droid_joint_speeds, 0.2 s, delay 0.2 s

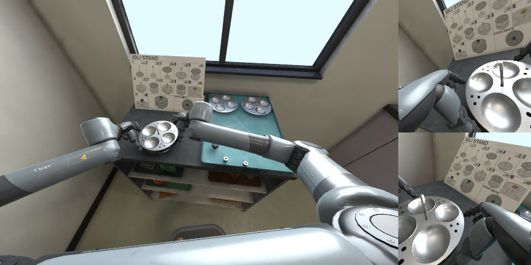R joints 46 36 -59 109 33 -63 76, 562 55 51, -10 38 -92, 99 15 -5, 71, tips 17 -13 122, 29 105 124, 6 44 75, -13 40 67. L joints 23 82 -45 134 33 -62 93, 517 238 63, 5 -21 -98, -94 -34 3, 71, tips 17 13 122, 29 -105 124, 6 -43 75, -13 -40 67. Torso joints 656. Base. Head -5 50. Camera 127 -7 546, 64 -6 -77, -9 -100 0

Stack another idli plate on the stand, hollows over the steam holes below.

[0.05, -0.07, -0.03, -0.03, -0.05, -0.08, 0.02, 0.26, 0.000, 0.000, 0.000, 0.000, 0.000, 0.000, 0.000, 0.000, 0.000, 0.000, 0.000, 0.000, -0.02, -0.06, -0.01, -0.02, -0.07, 0.04, 0.04, 0.26, 0.000, 0.000, 0.000, 0.000, 0.000, 0.000, 0.000, 0.000, 0.000, 0.000, 0.000, 0.000, 0.000, 0.000, 0.000, 0.00, 0.00, 0.00]
